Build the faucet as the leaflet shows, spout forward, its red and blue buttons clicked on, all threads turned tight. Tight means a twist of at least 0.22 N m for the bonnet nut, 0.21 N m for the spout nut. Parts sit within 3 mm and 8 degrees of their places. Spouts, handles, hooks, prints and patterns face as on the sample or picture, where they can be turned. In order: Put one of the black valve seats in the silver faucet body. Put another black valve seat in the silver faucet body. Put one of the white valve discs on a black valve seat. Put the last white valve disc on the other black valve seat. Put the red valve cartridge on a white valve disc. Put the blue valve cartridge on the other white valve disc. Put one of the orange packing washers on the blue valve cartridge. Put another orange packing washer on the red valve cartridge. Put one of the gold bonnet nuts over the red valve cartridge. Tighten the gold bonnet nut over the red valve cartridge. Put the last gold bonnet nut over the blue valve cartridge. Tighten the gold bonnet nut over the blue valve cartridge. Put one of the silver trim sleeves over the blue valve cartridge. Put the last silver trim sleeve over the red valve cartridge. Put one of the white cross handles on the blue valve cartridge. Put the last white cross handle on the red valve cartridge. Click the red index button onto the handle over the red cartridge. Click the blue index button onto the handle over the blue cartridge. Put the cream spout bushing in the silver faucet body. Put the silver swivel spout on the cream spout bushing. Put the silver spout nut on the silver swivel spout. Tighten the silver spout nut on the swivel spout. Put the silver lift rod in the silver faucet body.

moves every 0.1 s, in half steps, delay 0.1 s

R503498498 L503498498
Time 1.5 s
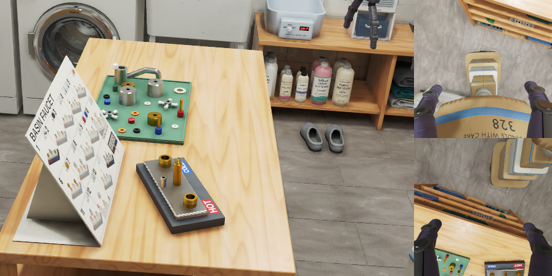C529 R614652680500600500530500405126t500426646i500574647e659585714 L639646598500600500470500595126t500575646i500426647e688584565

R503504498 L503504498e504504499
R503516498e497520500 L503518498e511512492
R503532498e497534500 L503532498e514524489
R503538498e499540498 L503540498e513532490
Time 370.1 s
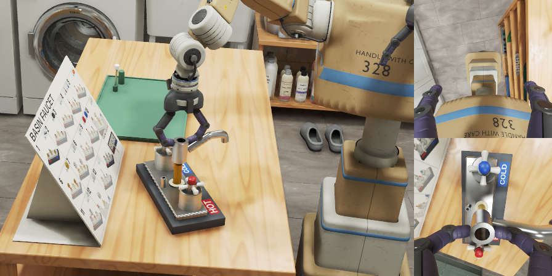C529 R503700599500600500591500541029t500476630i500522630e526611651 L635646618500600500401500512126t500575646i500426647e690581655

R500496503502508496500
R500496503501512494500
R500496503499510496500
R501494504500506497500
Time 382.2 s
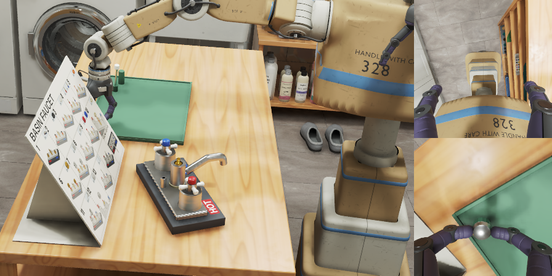C529 R447729674500600499553501585023t500478629i500518630e503635686 L634646618500600500401500512126t500575646i500426647e691581655

R560474507500478500500e514436532
R572472503500472500500e521428527
R583470500502468499500e523436530
R587468492502466499500
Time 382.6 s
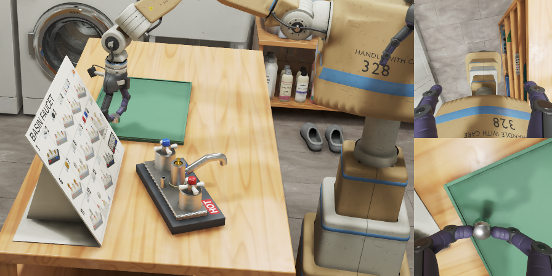C529 R461724675499600500535501594023t500478629i500518630e507620694 L635646618500600500401500512126t500575646i500426647e691581655

R583470487500464500500
R577470479499464498500
R572472473500462497500
R569472468500462497500
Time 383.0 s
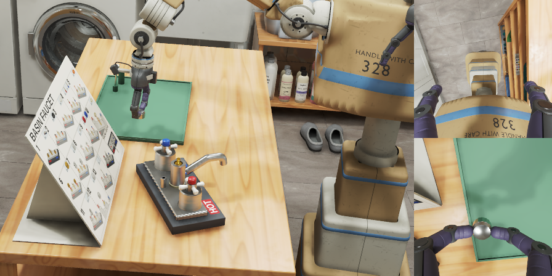C529 R478718671499600500509500600023t500478629i500518630e513609697 L635646618500600500401500512126t500575646i500426647e690581655

R563474465500464497500
R559474458500464500500
R554476452500464500500
R547478447499464498500
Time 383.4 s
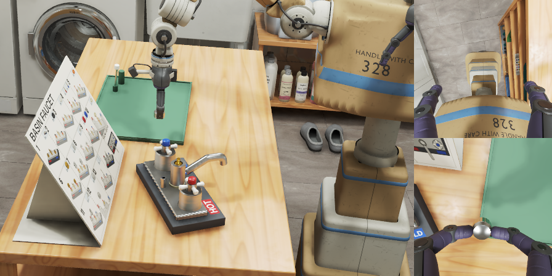C529 R489714663499600500484500599023t500478629i500518630e517603693 L635646618500600500401500512126t500575646i500426647e690581655

R544478442499464498500
R540478437499464498500
R535480431500464500500
R529482423500464500500e498508451
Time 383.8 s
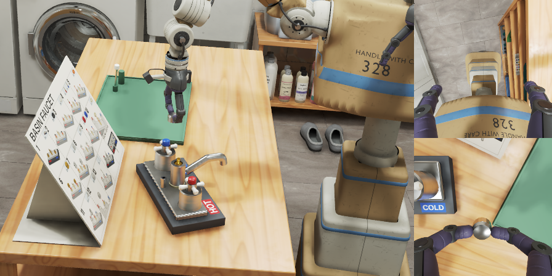C529 R498709648499600500455499590023t500478629i500518630e520600685 L635646618500600500401500512126t500575646i500426647e690581655

R526482418499464498500e492516453
R519482416499464498500e497518447
R515482411500464500500e502518436
R512482403500464500500e506522428
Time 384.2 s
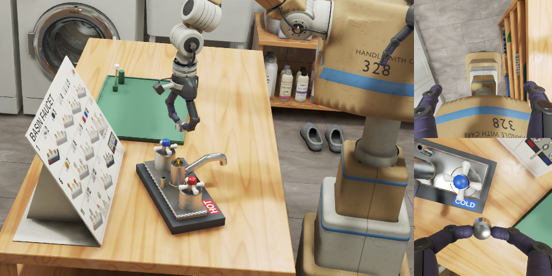C529 R502707631500600500435499576023t500478629i500518630e520603673 L634646618500600500401500512126t500575646i500426647e690581655

R508482401497466500500e512524423
R504484399497466500500e515532421
R500488404498470501500e520536420
R499498423498476501500
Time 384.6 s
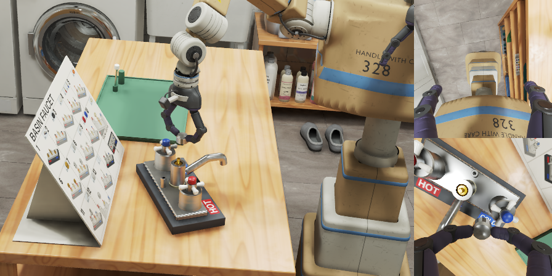C529 R503704607500600501417499555023t500478629i500518630e523609656 L635646618500600500401500512126t500575646i500426647e690581655

R500508447497484500500
R501506474497490500500
hold
R501496502
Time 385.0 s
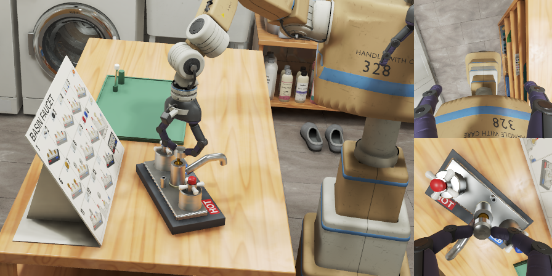C529 R503706599500600500412500548023t500478629i500518630e526612650 L634646618500600500401500512126t500575646i500426647e690581655

hold
hold
R501498502
R498500501
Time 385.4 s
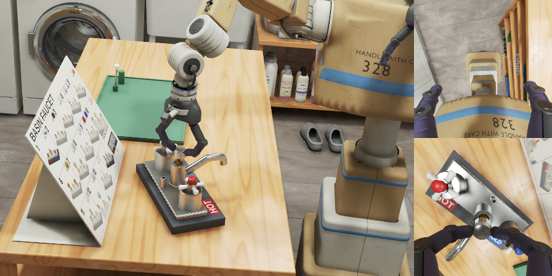C529 R502706599500600500412500548023t500478629i500518630e526612649 L635646618500600500401500512126t500575646i500426647e690581655

R497502502
R500504503
R502506503
R504506502
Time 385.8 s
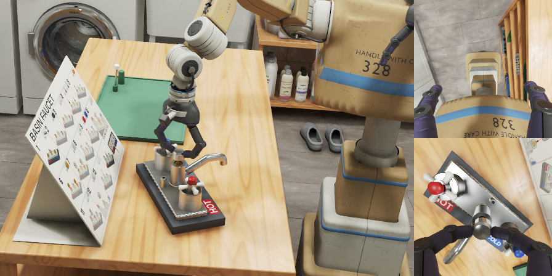C529 R502707599500600500412500548023t500478629i500518630e525614649 L634646618500600500401500512126t500575646i500426647e690581655

R504506502
R502506503
R502506503
R502496503
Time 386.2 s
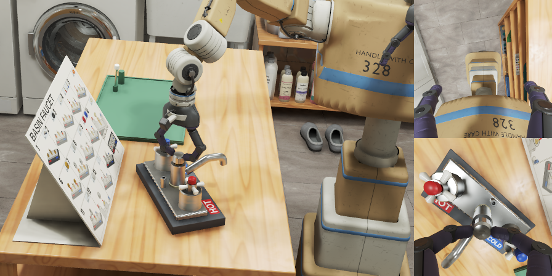C529 R502709599500600499412500548023t500479629i500519630e525614649 L635646618500600500401500512126t500575646i500426647e690581655

hold
hold
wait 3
R502496503500508500500
R502496503500544500500
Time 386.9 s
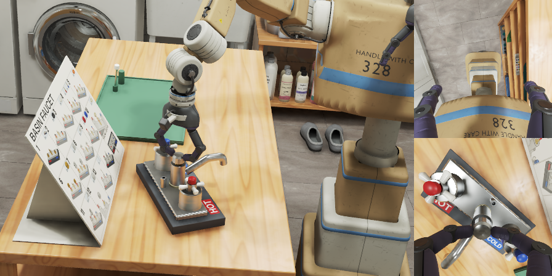C529 R502709599500600500413500550023t500479629i500518630e525614649 L635646618500600500401500512126t500575646i500426647e690581655

R504496502500584500500
R504496502500602500500
R504496502500606500500t500509497i500486493
R504496502500604500500
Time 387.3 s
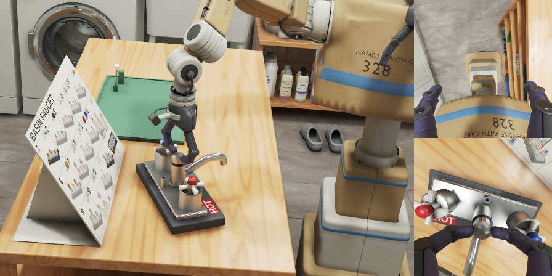C529 R502709599500600500456500590023t500479629i500518630e523617649 L634646618500600500401500512126t500575646i500426647e690581655

R504496502500608500500
R504498502500608500500
R504498502500608500500e491526494
R504498502500606500500
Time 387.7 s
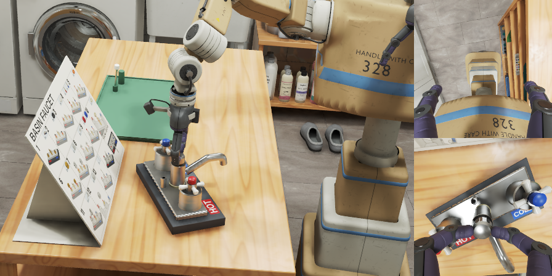C529 R502709599500600500543500590023t500479630i500519630e521621650 L635646618500600500401500512126t500575646i500426647e690581655

R503498500500606500500
R503498500500606500500
R503498500500606500500e502506493
R503498500500604500500
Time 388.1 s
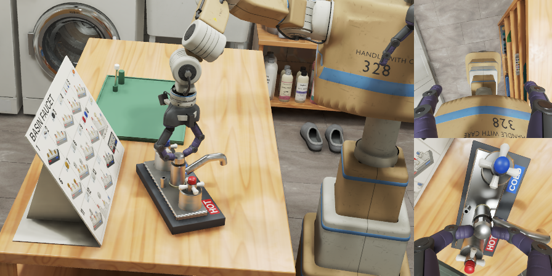C529 R502709599500600500594500533023t500479630i500519630e520623650 L635646618500600500401500512126t500575646i500426647e690581655

R503498500500606500500e505502494
R503498500499606498500
R503498500500606500500e504502495
R501498502500604500500
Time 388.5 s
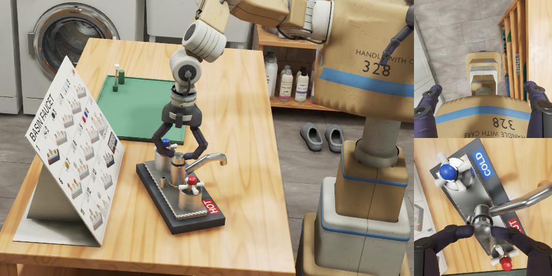C529 R502709599500600500594500465023t500479630i500519630e520623649 L635646618500600500401500512126t500575646i500426647e690581655

R501498502500604500500e505500494
R501498502500608500500
R501498502500608500500e504502495
R501498502497606500500e502500496
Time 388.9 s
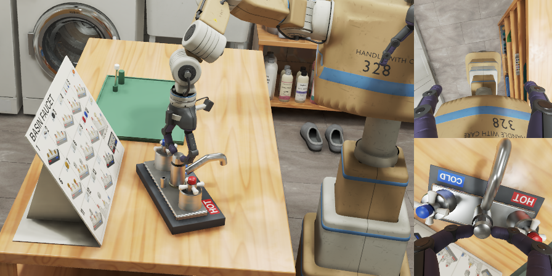C529 R502709599500600500532500405023t500479630i500518630e520623649 L635646618500600500401500512126t500575646i500426647e690581655

R501498502498604501500
R501498502500606500500e502504496
R501500502499606498500e504500495
R501500502499606498500
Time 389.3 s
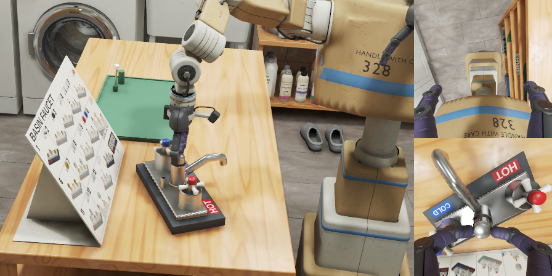C529 R502709599500600500465500406023t500479630i500518630e520623649 L635646618500600500401500512126t500575646i500426647e690581655

R502498503500598500500
R502498503498562501500
R504498502498522501500
R504498502500504500500
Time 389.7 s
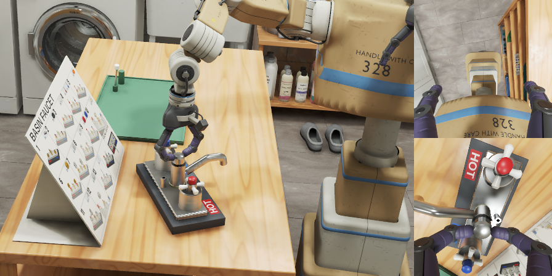C529 R502709599500600500420500440023t500479630i500518630e519625649 L634646618500600500401500512126t500575646i500426647e690581655

hold
hold
R504496502500500500500
hold
hold
